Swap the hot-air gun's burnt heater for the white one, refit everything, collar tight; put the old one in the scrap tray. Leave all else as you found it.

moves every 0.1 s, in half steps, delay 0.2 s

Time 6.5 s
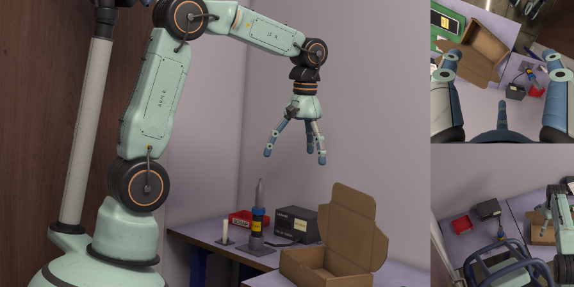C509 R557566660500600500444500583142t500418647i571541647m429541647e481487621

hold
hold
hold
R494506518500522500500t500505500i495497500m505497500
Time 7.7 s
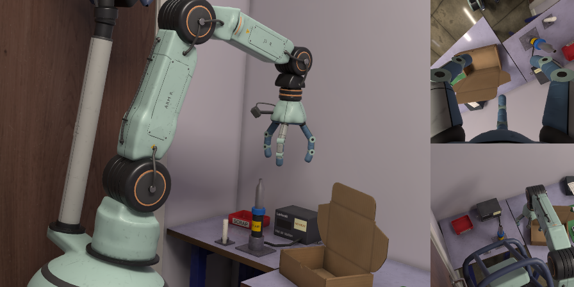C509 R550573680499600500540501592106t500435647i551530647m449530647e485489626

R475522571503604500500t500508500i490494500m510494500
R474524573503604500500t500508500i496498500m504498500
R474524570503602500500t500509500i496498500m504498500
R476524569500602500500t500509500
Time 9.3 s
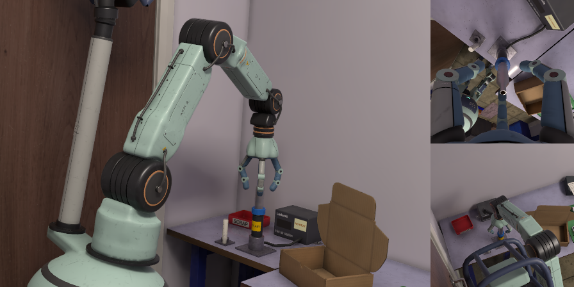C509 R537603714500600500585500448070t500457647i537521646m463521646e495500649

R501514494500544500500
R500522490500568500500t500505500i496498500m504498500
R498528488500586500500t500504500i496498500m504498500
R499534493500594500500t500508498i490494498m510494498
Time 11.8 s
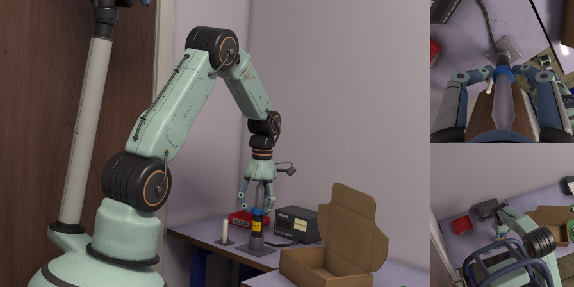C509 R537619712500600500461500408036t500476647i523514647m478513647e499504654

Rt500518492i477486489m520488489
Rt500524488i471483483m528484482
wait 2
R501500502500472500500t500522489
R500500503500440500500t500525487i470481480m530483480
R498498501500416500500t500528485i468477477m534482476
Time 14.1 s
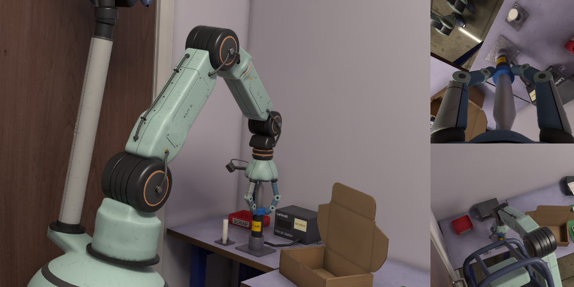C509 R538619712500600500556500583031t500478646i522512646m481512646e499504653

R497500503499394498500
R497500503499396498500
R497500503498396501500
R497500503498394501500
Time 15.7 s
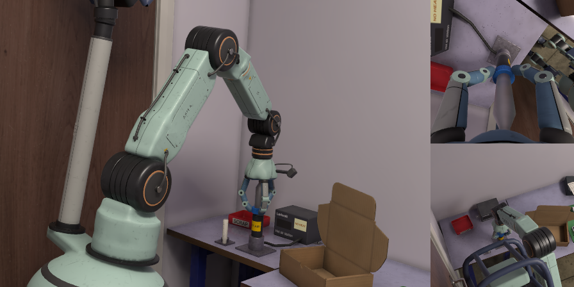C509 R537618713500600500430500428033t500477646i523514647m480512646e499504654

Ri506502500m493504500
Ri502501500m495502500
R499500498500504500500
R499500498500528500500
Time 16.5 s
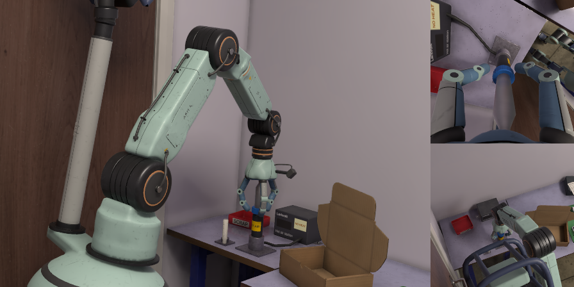C509 R537618713500600500418500443051t500467646i529516647m471517646e499504654

R500500500500604500500
R500502500500604500500
R499502498500604500500
R499500498500606500500
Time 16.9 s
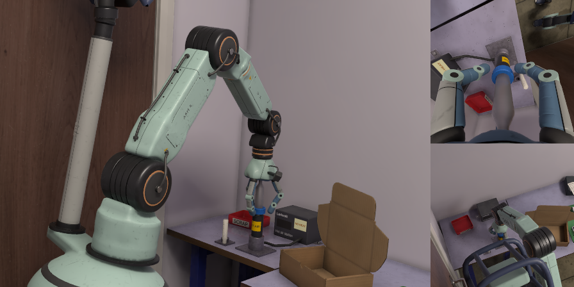C509 R538618712500600500401500515050t500467646i529516647m471517646e499504654

R500500500500606500500
R500500500500606500500
R500500500500606500500
R500500500502604499500
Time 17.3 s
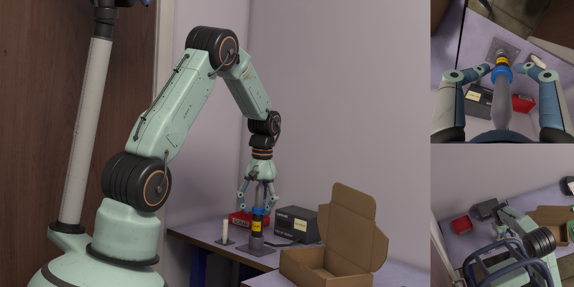C509 R537618712500600499441501581050t500467646i529516647m471517646e499504654

R500500500502604499500
R498500501501604502500
R498500501501606502500
R500500500500604500500
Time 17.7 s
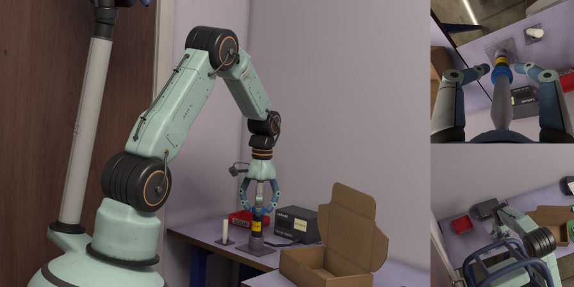C509 R537618712500600500516500599050t500467646i529516647m471517646e499504654

R500500500500604500500
R500500500500604500500
R500500500500606500500
R500500500500606500500
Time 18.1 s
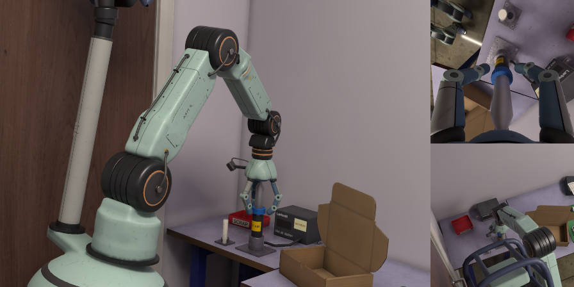C509 R537618712500600500581500558050t500467646i529516647m471517646e499504654

R500500500500606500500
R500500500502604499500
R498500501502604499500
R498500501500604500500
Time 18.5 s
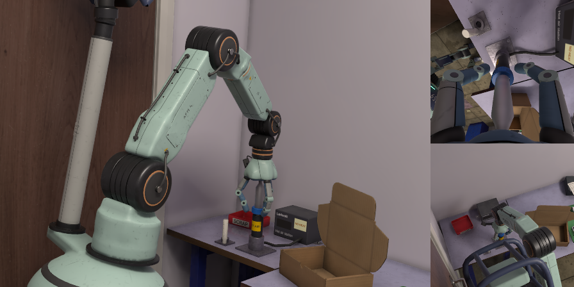C509 R537618712500600500598500483050t500467646i529516647m471517646e499504654

R501502502500606500500
R503502500500606500500
R502500499500606500500
R500500500500604500500
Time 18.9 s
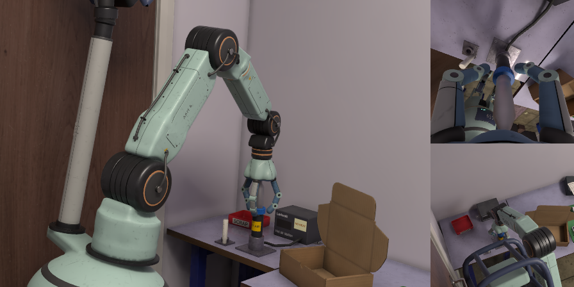C509 R537619713500600500557500418050t500467646i529516647m471517646e499504654

R500500500500600500500t500504500i496498500m503498500
R500500500502576499500
R500500500502550499500t500504501i496498500m503498501
R500500500500524500500t500504501i496498500m503498501
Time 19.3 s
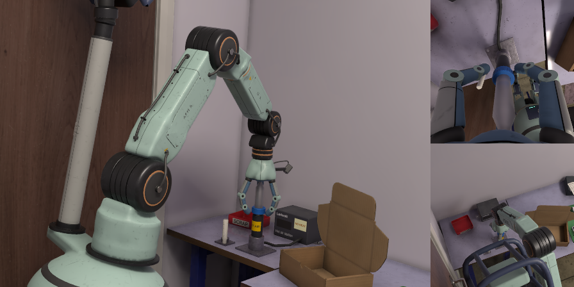C509 R537619712500600500483500401049t500468646i528516647m472516646e499504654

Rt500504500i496498500m504498500
Rt500505500i496498500m505497500
Rt500505500i500500499m505497500
Rt500505500i501500500m505497500
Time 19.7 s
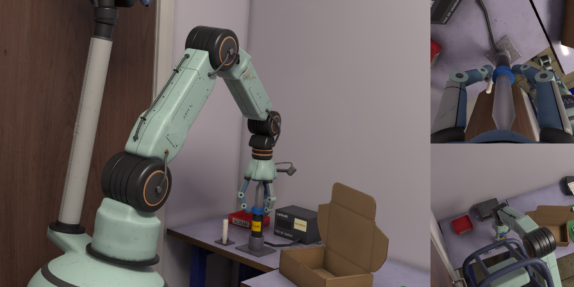C509 R537619712500600500461500408039t500473647i524514647m476514647e499504654

Rt500505498i492496497m507496497
Rt500511495i483490493m514491492
R500502500500492500500t500515493i478487490m519488489
R500500500500470500500i479488490m519489490
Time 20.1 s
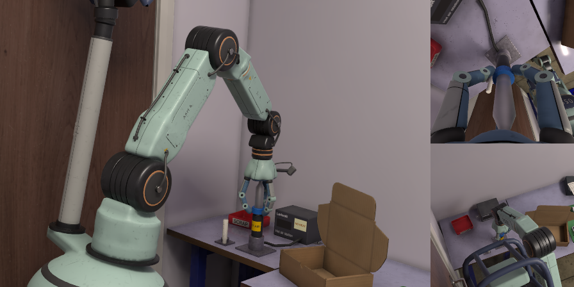C509 R537619713500600500461500408033t500477647i523513647m479512647e499504654

R498500501500442500500
R498500501500418500500i481488490
R498500501500404500500
R498500501500396500500t500516492i478486488m522489488
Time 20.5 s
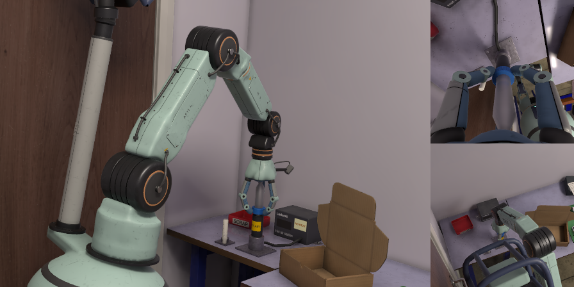C509 R537619712500600500491500400032t500478646i521513646m479512646e499504654

R498500501500396500500t500518491i476485486m525487486
R498500501500396500500t500520490i474483484m527486484
R500500500500394500500
R500500500500394500500
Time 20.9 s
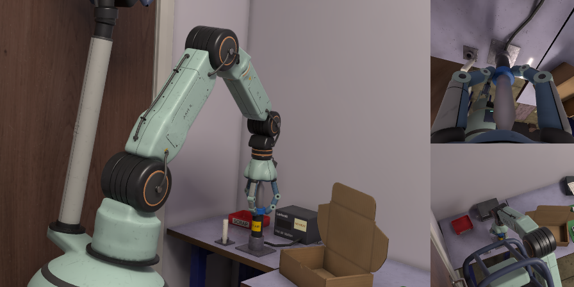C509 R537619712500600500563500422031t500478646i521513646m479512646e499504654

R500500503500394500500
R500500503500396500500
R500498503500396500500
R501498502500394500500
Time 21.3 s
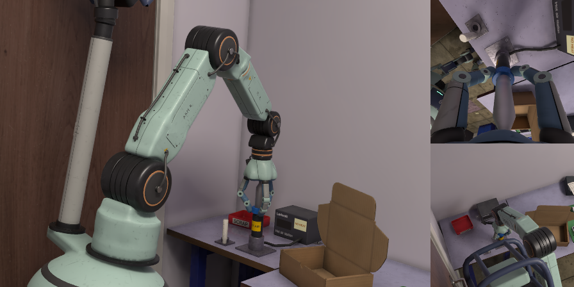C509 R537619712500600500600500490031t500478646i521513646m479512646e499504653

R500500503500394500500
R500500503500396500500
R500500503500396500500i476483485m528488484
R500500503500394500500
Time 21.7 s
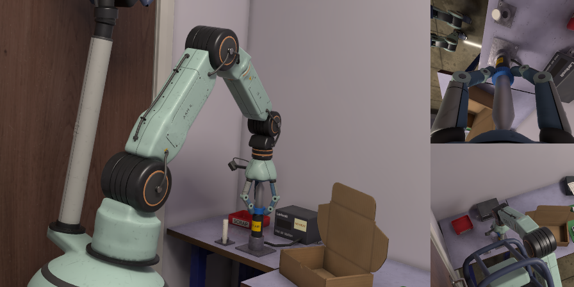C509 R537619712500600500577500564031t500478646i520513646m478511646e499504653

R500498503500394500500
R500500503500396500500
R500500503500394500500
R498498501499394498500
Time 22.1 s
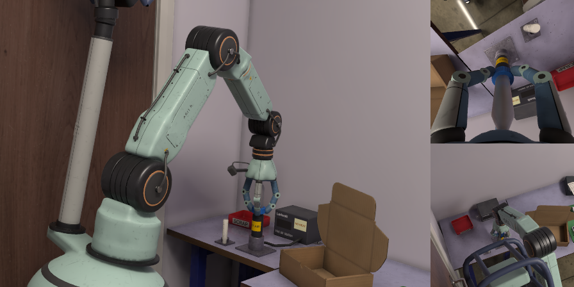C509 R538618712500600500509500600031t500478646i521512646m479511646e499504653

R498500501499394498500
R498500501500396500500
R498500501500394500500
R498500501500396500500
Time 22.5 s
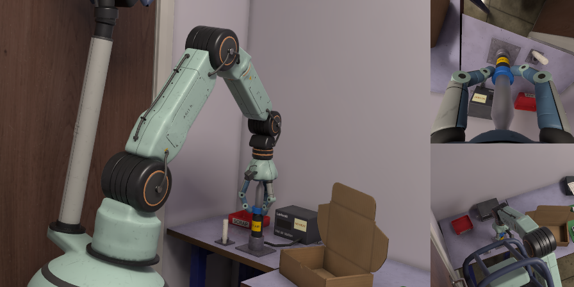C509 R538618712500600500435500576031t500478646i521512646m479512646e499504653

R497500503500396500500
R498500501500394500500
R498500501500394500500
R498500501500396500500
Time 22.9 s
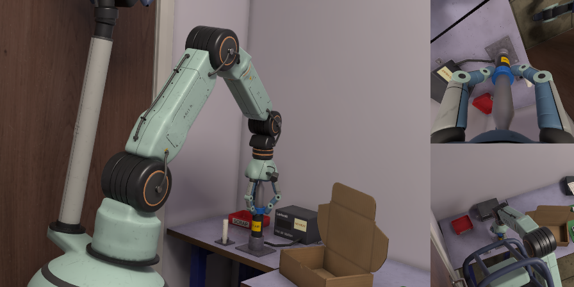C509 R538618712500600500400500508031t500477646i522512646m480512646e499504653

R498500501500400500500t500516493i480488490m521490489
R498500501500422500500t500505498i493496497m507496497
R498500501500450500500t500499500i501500500m499500500
R500500500500476500500t500497500i502501500m497501500
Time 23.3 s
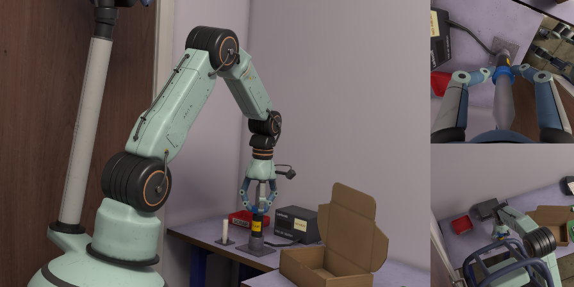C509 R538618712500600500421500438032t500477646i522512646m480512646e499504654

R500500500t500495500i503502500m496503500
Rt500491500i506504500m493505500
Rt500493500m494504500
Ri503502500
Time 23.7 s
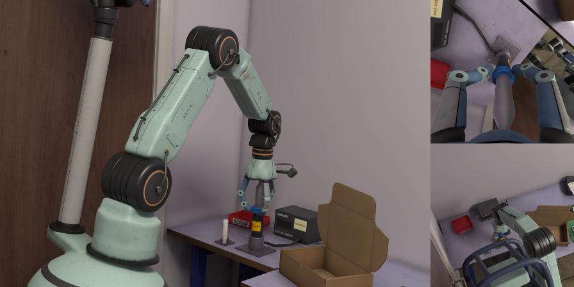C509 R537618712500600500432500426040t500473646i525514646m476514646e499504654

R500500500500504500500m499500500
R500500500500528500500
R500500500500558500500
R500500500500582500500
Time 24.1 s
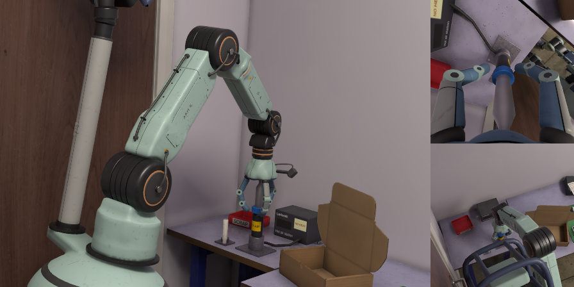C509 R537618712500600500430500429051t500467646i529517646m471517646e499504654

R500500500500596500500
R500500500500602500500
R500500500500604500500
R500500500500604500500
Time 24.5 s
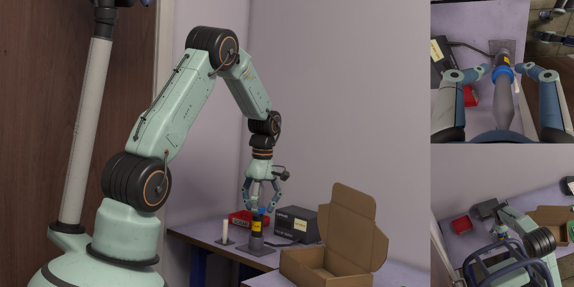C509 R537618712500600500401500485050t500467646i529517646m471516646e499504654

R502500499500604500500
R499500498500604500500
R499502498500606500500
R500502500500606500500
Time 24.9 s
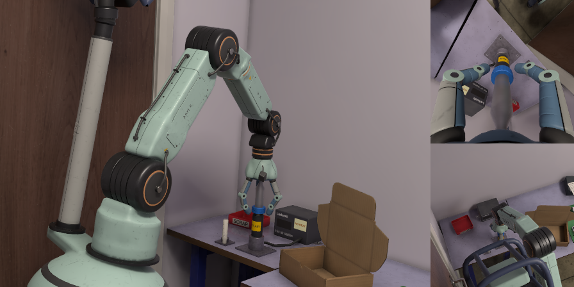C509 R538618712500600500420500559050t500467646i529517646m471516646e499504654

R500500500500606500500
R500500500500606500500
R500500500501604502500
R500500500501604502500
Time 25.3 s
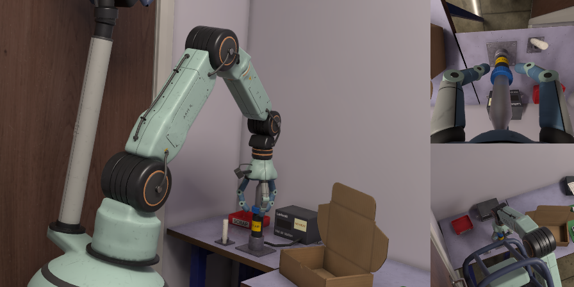C509 R537618712500600500486500599050t500467646i529517646m471516646e499504654

R500500500500604500500
R498500501500606500500
R498500501500606500500
R500500500500606500500
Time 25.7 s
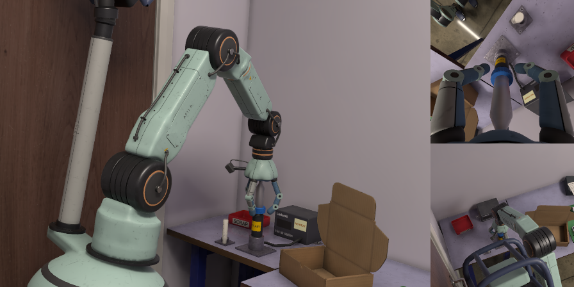C509 R537619712500600500561500579050t500467646i529517646m471516646e499504654

R500500500500604500500
R500500500500604500500
R500500500502606499500
R500500500502606499500
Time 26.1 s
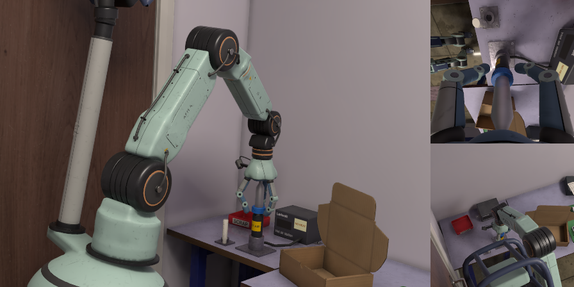C509 R537618712500600500599500512050t500467646i529517646m471516646e499504654

R500500500500606500500
R500502500500604500500
R501502502500604500500
R501500502500604500500
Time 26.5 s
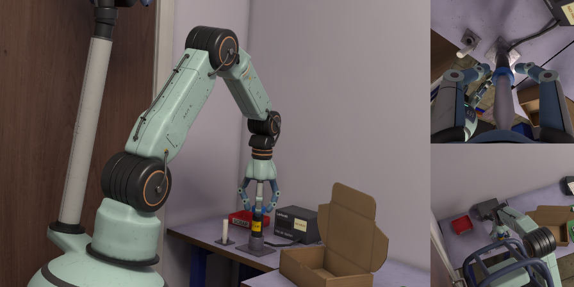C509 R537619712500600500578500438050t500467646i529517646m471516646e499504654

R500500500500606500500
R500500500500606500500
R500500500500600500500t500504500i496498500m504498500
R500500500500576500500
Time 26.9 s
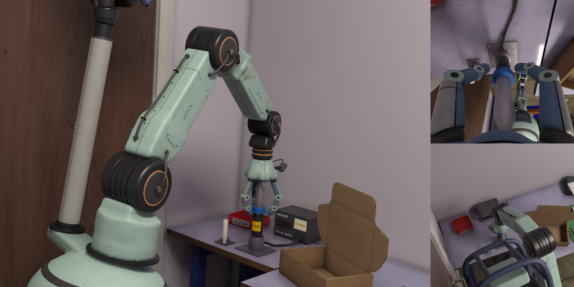C509 R537619713500600500511500401050t500467646i529517646m471516646e499504654

R500500500502548499500t500504500i496498500m504498500
R500500500502524499500t500504500i496498500m504498500
Rt500504500i496498500m504498500
Rt500504500i496497500m504498500
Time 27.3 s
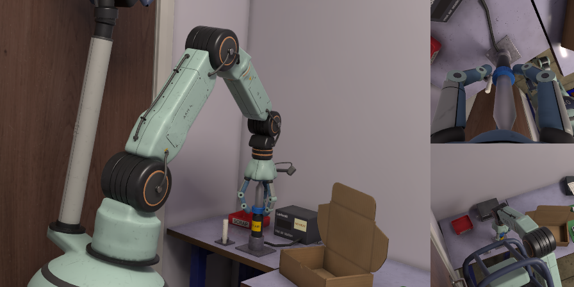C509 R537619713500600501462501408042t500471646i525515646m475514646e499504654

Rt500504500i501500500m504498500
Rt500504501i501500500m499500500
Rt500503499i493496498m506497498
R500502500498498501500t500509495i483491493m514492493
R500502500498492501500t500514493i478488489m520488490
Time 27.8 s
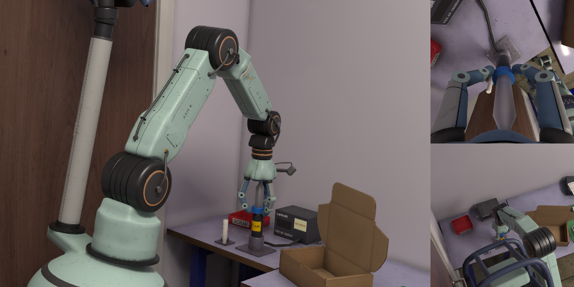C509 R537618713500600501461501408036t500476647i525514647m478513647e499504653

R501500502500470500500i479489490m519490490
R500500500500444500500
R498498501500418500500m520492491
R498498501500402500500
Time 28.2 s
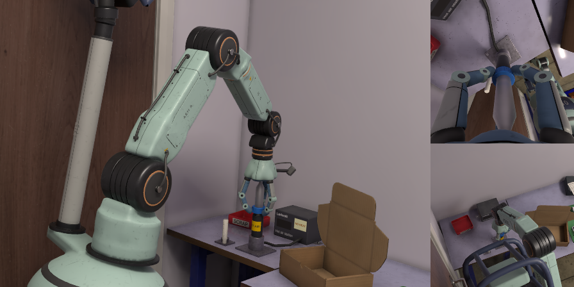C509 R537619713500600500471500404032t500478646i522513646m479511646e499504654

R500498500500398500500t500513494i479487490m522491490
R500498500500394500500t500515493i477485487m524490487
R500498500500394500500t500517491i475484485m527488485
R501498502500394500500t500518491i474484484m528488484
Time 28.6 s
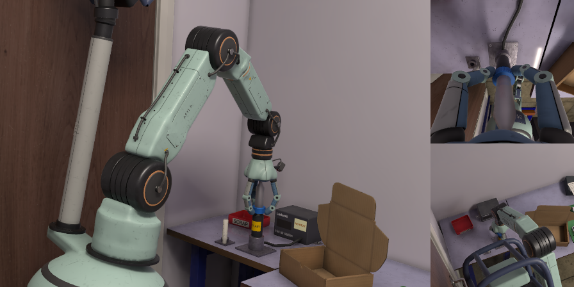C509 R537619712500600500537500407032t500478646i522514646m478511646e499504654

R501498502500394500500
R501496502500394500500m529489484
R501496502501394502500
R500496503501396502500
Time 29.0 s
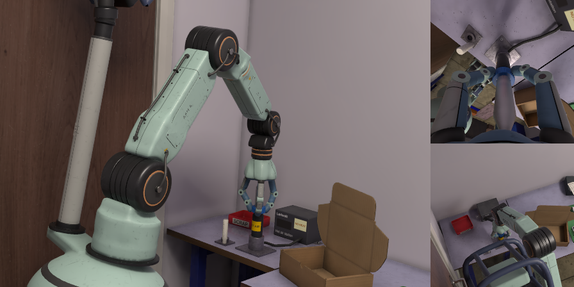C509 R537619712500600500592500461032t500478645i522513646m478511646e499504654

R500496503500396500500
R500496503500394500500
R500496503500396500500
R500496503500396500500
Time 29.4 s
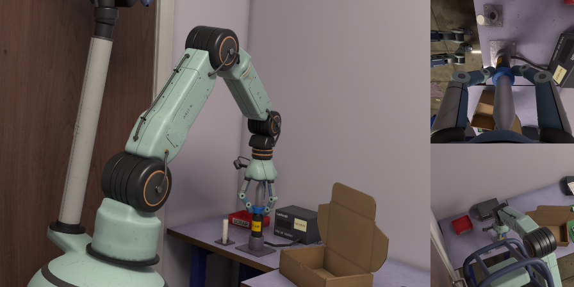C509 R537618712500600500592500539032t500478645i521513646m478511646e499504653

R500496503500396500500i475483485m530490484
R498494504500394500500
R498494504500394500500
R498494504500394500500
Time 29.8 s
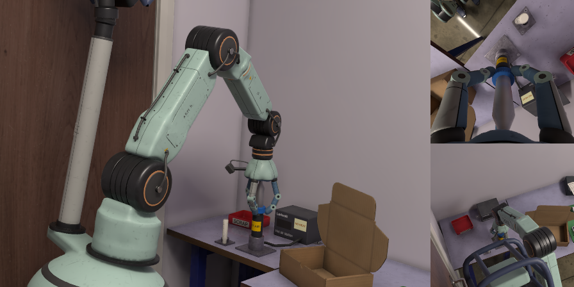C509 R538618712500600499538500592032t500478645i522513646m478511646e499504653

R498494504500394500500
R497494503500396500500
R497494503498396501500i474486485m528490484
R498494501498396501500
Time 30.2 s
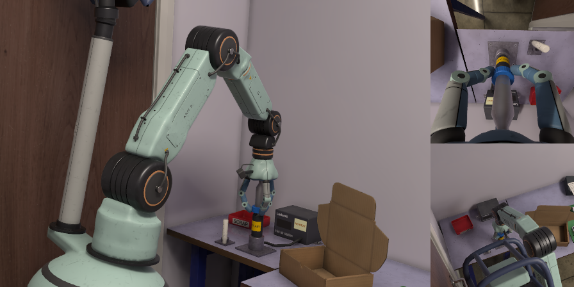C509 R538618712501600500460500592032t500477646i522511646m480511646e499504653

R498494501500394500500
R498494501500394500500
R497494500500394500500
R498494501500394500500
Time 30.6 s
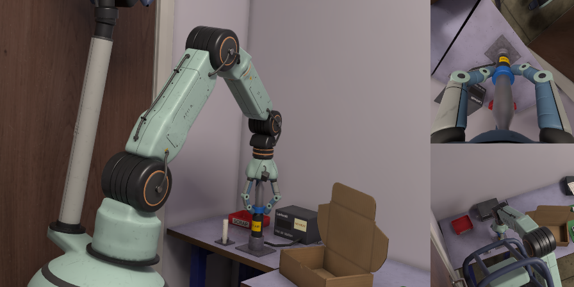C509 R538618712500600500407500537032t500477646i523512646m480512646e499504654

R498492501500396500500
R498492501500400500500
R500494500500422500500t500519491i472486485
R500494500500452500500
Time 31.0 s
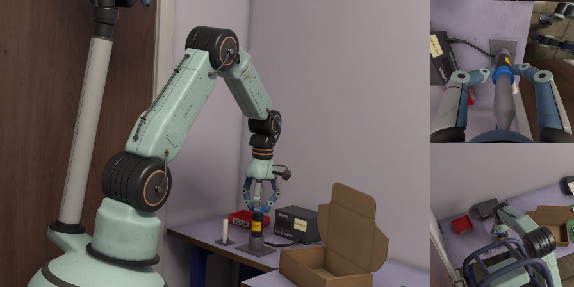C509 R538618713500600500408500460032t500477646i523512646m480512646e499504654

R499492498500476500500
hold
hold
Rt500514494i478489489m521491489
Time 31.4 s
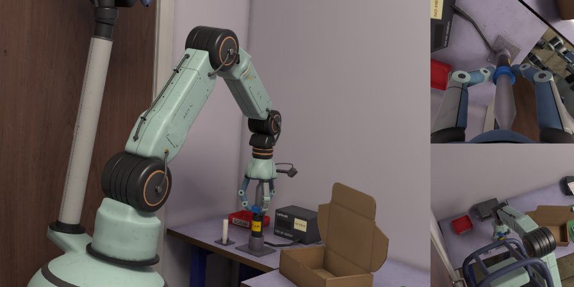C509 R537618713500600500432500427032t500478645i523512647m480512646e499504654

Rt500505498i492496497m508497497
Rt500499500i501500500m499501500
R500494500t500497500i503502500m498502500
Rt500496500i504502500m496502500
Rt500492500i505504499m493504499
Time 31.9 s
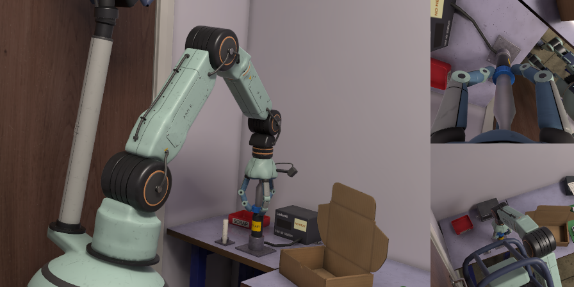C509 R537618713500600500432500426035t500476646i524513647m479513647e499504653

Ri503503500m494503500
hold
Rm499500500
hold
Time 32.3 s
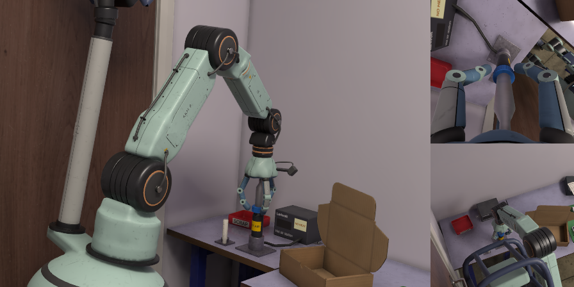C509 R538617713500600500432500426048t500469646i529516647m473516646e499504653

hold
Ri499500499
R500500500500504500500
R500500500500530500500
R499500498500560500500
R500500497500584500500
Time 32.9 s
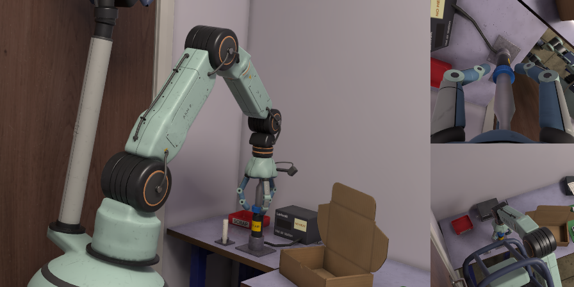C509 R537617713500600500431500427050t500468646i528517646m472516646e499504653

R502500499500600500500
R500502500500608500500
R500502500500608500500
R500500500500610500500
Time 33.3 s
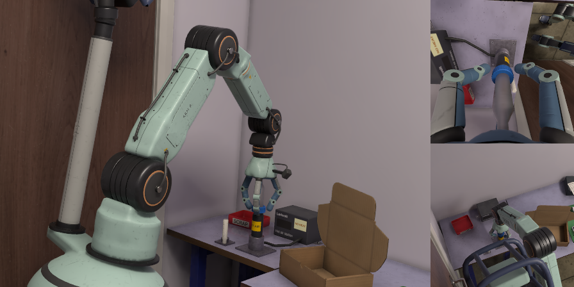C509 R538617712500600500403500478049t500468646i528517646m472516646e499504653

R500500500500610500500
R499500498500608500500
R499500498500610500500
R500500500500610500500
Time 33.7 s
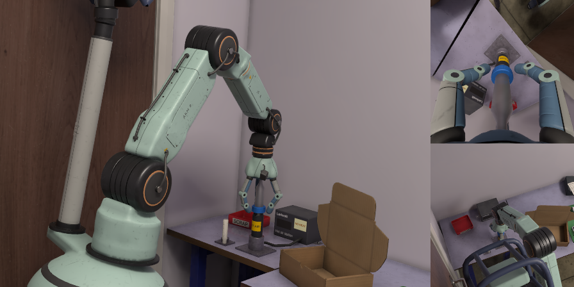C509 R538617712500600500417500556049t500468646i528517646m472516646e499504653

R500502500500610500500
R500502500500608500500
R500500500500608500500
R500500500500610500500
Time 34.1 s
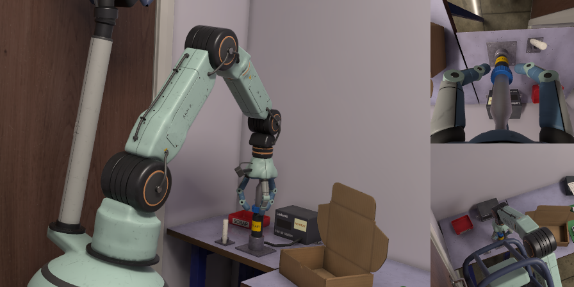C509 R537618712500600500486500599049t500468646i528517646m472516646e499504653

R498500501500610500500
R498500501502608499500
R500502500502608499500
R500502500501610502500
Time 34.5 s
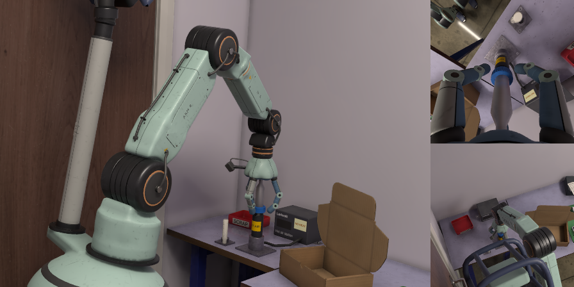C509 R537618712500600499563501578049t500468646i528517646m472516646e499504653

R500500500501610502500
R500500500500608500500
R500500500500608500500
R500502500500610500500
